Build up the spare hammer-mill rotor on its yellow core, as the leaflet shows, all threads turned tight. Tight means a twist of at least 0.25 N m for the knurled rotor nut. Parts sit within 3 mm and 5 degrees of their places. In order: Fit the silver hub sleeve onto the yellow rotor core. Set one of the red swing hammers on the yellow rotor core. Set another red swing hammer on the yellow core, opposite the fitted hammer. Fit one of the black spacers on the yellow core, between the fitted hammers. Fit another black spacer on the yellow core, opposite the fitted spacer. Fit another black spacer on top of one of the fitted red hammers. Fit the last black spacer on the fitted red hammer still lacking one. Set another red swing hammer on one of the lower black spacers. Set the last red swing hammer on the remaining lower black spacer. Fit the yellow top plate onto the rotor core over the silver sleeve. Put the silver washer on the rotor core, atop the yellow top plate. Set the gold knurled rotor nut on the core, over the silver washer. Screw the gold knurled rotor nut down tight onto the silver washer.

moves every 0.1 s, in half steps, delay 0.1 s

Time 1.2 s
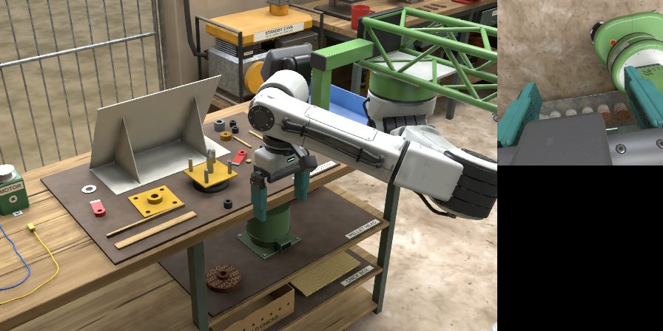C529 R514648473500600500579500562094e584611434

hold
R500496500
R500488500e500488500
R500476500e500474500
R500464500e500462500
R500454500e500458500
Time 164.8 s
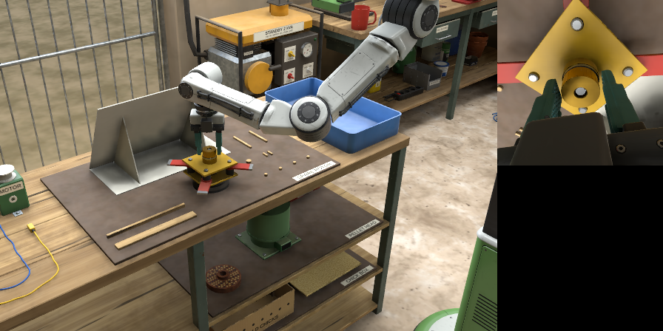C529 R470693610500600500400500491047e538644564

R502500500498448500500e504508506
R500500500498474500500
hold
hold
hold
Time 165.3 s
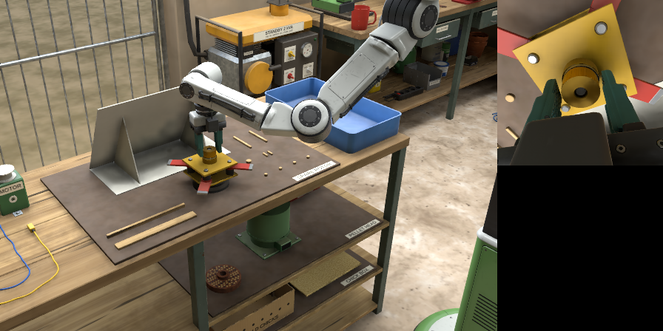C529 R470693610500600500409500459047e539647566

R500498500500500500481
hold
hold
hold
hold
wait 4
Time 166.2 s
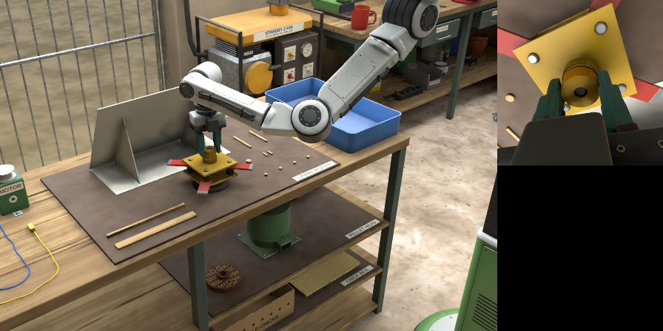C529 R470693611500600500409500458040e539646566

hold
R502500500500510500500
R502502500500524500500
R502502500500550500500
R502502500500582500500
R500502500500604500500e490474478
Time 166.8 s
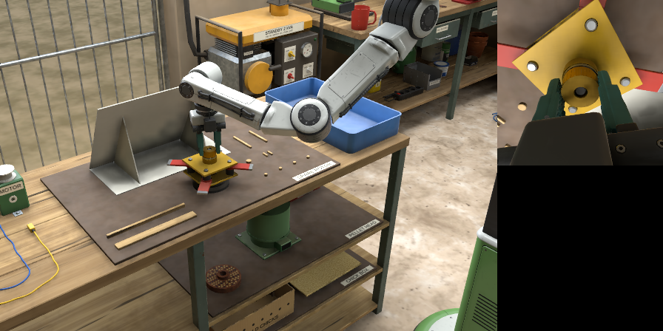C529 R470693611500600500401500483039e538646565

R500502500500612500500
R500502500500612500500
R502500500500612500500e490474484
R502500500500612500500
R502500500500612500500
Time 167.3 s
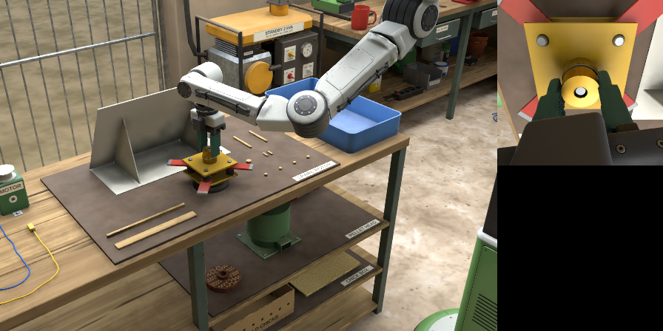C529 R470693611500600500432500574039e536639561

R502500500500612500500e490474486
R502500500500612500500
R500500500500612500500
R502500500500612500500e490474490
R502500500500612500500
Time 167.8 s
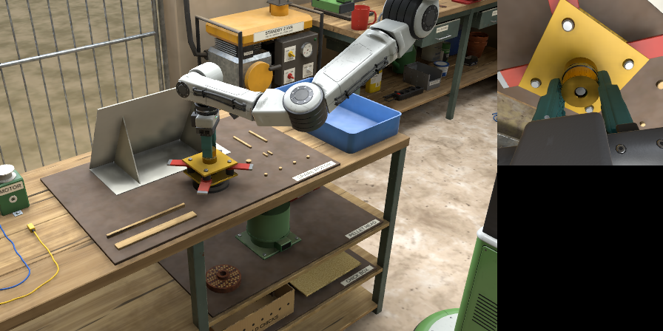C529 R470693611500600500526500597039e533633557

R502500500500612500500
R502500500500612500500
R502500500500614500500e490474494
R502500500500614500500
R502500500500612500500
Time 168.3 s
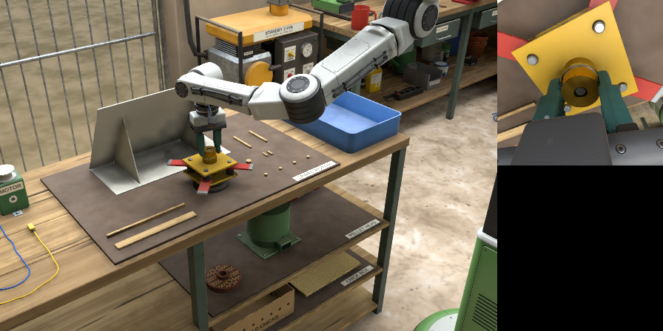C529 R470693611500600500596500529039e531627555

R502500500498612500500
R502500500498612500500e492480498
R502500500500612500500
R502500500500612500500
R502498500500612500500e492480498
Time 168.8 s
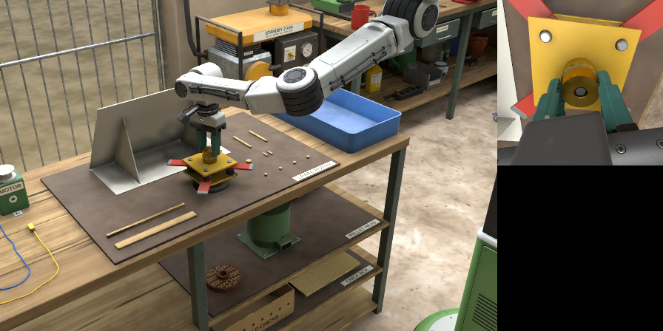C529 R470693611500600500576500434039e529622554

R502498500500612500500
R500500498500598500500
R500500498500572500500
R500500500500544500500
R502500500500520500500
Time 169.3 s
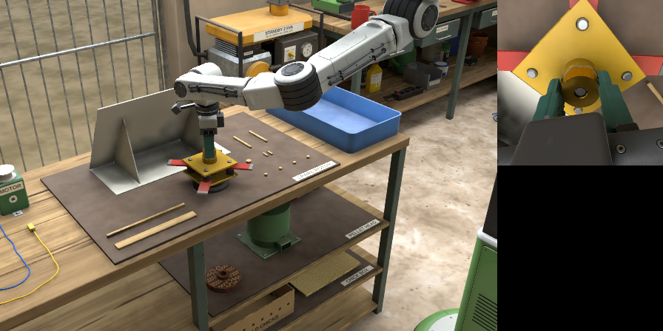C529 R470693611500600500506500400040e528618554

hold
hold
R502500498500502500510
hold
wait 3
R500498500
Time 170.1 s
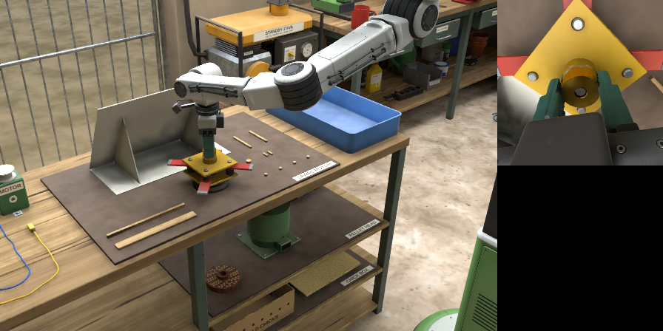C529 R470693610500600500502500400044e528618554

hold
hold
R500488500500500500540
R500470500500500500540
R500444500500500500536e494466490
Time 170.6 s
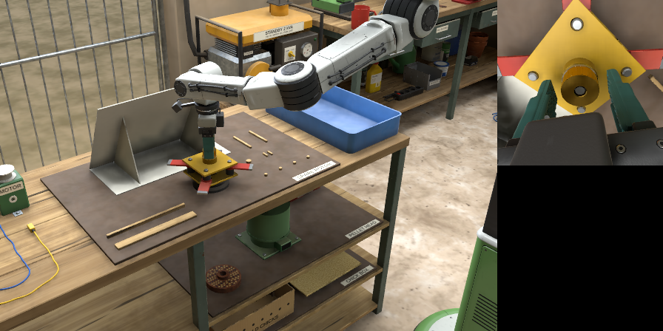C529 R470692610500600500501500400063e528618554

R500422500e492452488
R500410500
R500412500
R500426500
R500446500
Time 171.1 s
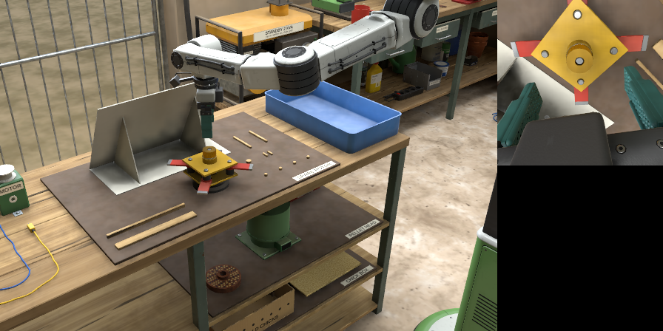C529 R470670610500600500501500400094e527606551

R500468502
hold
hold
hold
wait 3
R502500498
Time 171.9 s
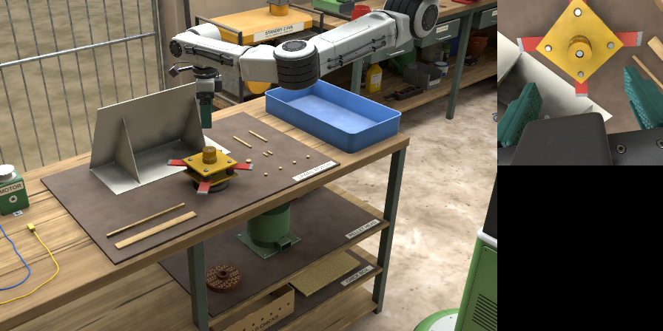C529 R470666611500600500501500400094e526604550

hold
R500500500
hold
hold
hold
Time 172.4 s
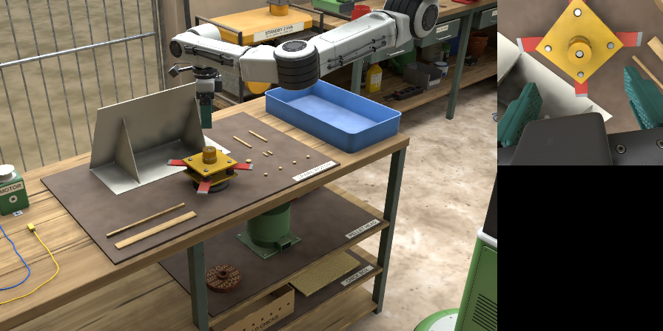C529 R470666610500600500501500400094e526604550

hold
hold
hold
hold
hold
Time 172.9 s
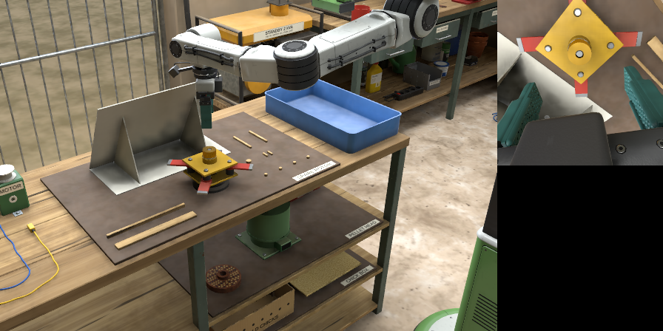C529 R470666610500600500501500400094e526604550

hold
hold
hold
hold
hold
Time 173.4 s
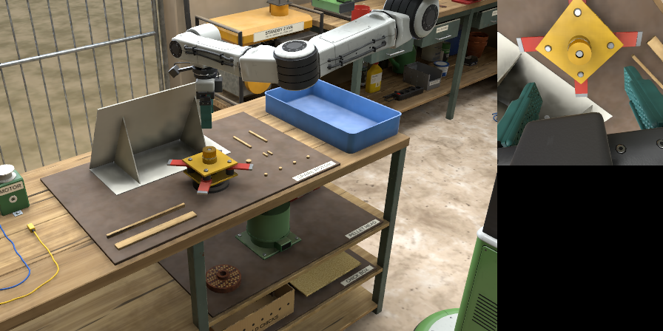C529 R470666610500600500501500400094e526604550

done
